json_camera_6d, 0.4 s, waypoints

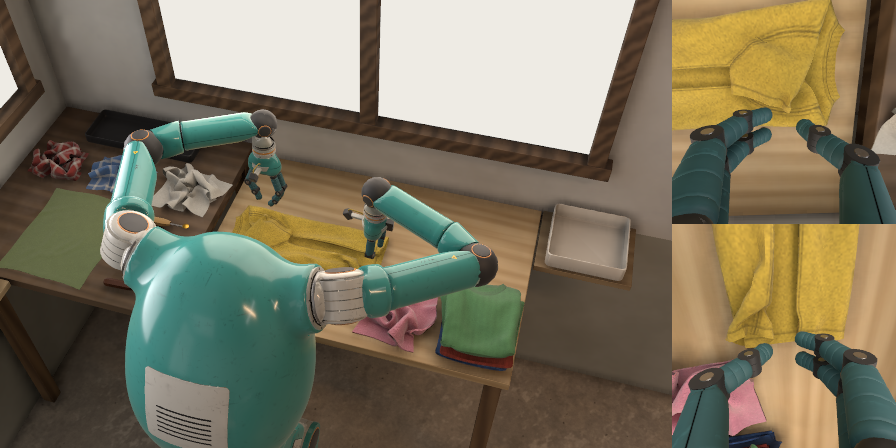R 98 62 2040, 1 58 82, 30 -78 55, 22, tips 0 -20 145, 12 19 147, -12 19 147. L -189 -74 2132, -2 75 66, -92 -27 27, 24, tips 0 21 146, 12 -20 147, -12 -20 147. Base. Camera 2407, -2 -66 -75
{"right": {"position": [0.098, 0.062, 2.040], "rotation": [-0.955, -0.235, 0.180, 0.295, -0.782, 0.549], "gripper": 0.022, "thumb": [0.000, -0.020, 0.145], "index": [0.012, 0.019, 0.147], "middle": [-0.012, 0.019, 0.147]}, "left": {"position": [-0.189, -0.074, 2.132], "rotation": [-0.382, 0.599, -0.704, -0.924, -0.268, 0.273], "gripper": 0.024, "thumb": [0.000, 0.021, 0.146], "index": [0.012, -0.020, 0.147], "middle": [-0.012, -0.020, 0.147]}, "base": [0.000, 0.000, 0.000]}

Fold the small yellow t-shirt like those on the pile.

{"right": {"position": [0.095, 0.067, 2.033], "rotation": [-0.998, 0.060, -0.016, -0.058, -0.818, 0.573], "gripper": 0.022, "thumb": [0.000, -0.021, 0.145], "index": [0.012, 0.020, 0.147], "middle": [-0.012, 0.020, 0.147]}, "left": {"position": [-0.163, -0.073, 2.126], "rotation": [0.075, 0.697, -0.713, -0.997, 0.070, -0.037], "gripper": 0.024, "thumb": [0.000, 0.022, 0.146], "index": [0.012, -0.020, 0.147], "middle": [-0.012, -0.020, 0.147]}, "base": [0.000, 0.000, 0.000]}
